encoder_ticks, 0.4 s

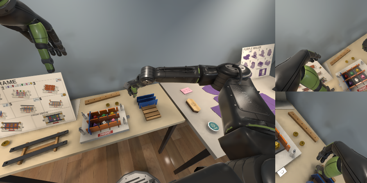R joints 95 44 -100 107 63 -58 54, 528 -123 120, 0 1 -100, 94 33 0, 12, tips 14 33 124, 24 60 125, 6 60 125, -10 40 66, -22 39 60. L joints 124 36 -77 101 90 -102 64, 443 127 424, 0 0 -100, -100 0 0, 96, tips 15 12 123, 21 -106 124, 4 -106 125, -13 -107 122, -28 -104 102. Torso joints 355. Base. Camera 102 -25 550, 70 -22 -68, -29 -96 0
3129,2544,915,3265,2760,1392,2664,12,14,33,124,24,60,125,6,60,125,-10,40,66,-22,39,60,3461,2462,1176,3195,3071,889,2779,96,15,12,123,21,-106,124,4,-106,125,-13,-107,122,-28,-104,102,355,0,0,2048

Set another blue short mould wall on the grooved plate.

3143,2582,888,3234,2727,1340,2775,12,15,33,124,24,60,125,6,61,125,-10,40,66,-21,39,60,3461,2461,1175,3195,3071,889,2779,96,15,12,123,21,-106,124,4,-106,125,-13,-107,122,-28,-104,102,355,0,0,2048
